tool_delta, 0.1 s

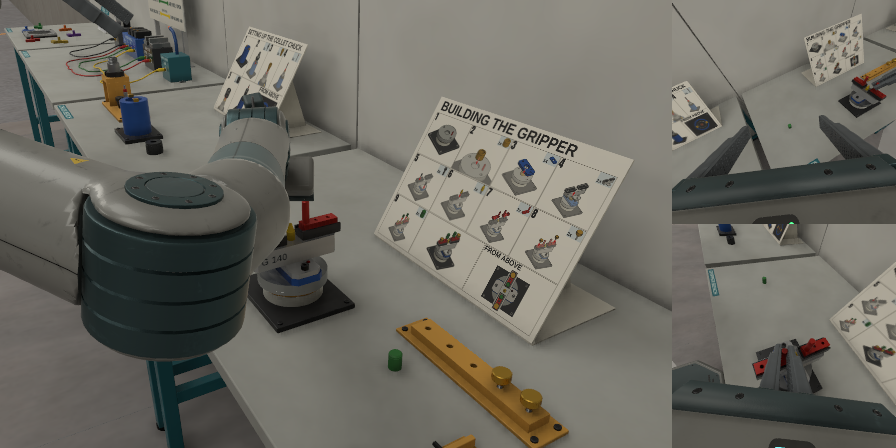R -95 398 856, -1 70 71, 100 0 1, 10. L -418 159 1227, 74 66 14, 15 4 -99, 128. Base. Camera 1353, 0 43 90, 100 0 0

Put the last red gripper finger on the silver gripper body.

R499501500500500500514 L500500500 B500500500
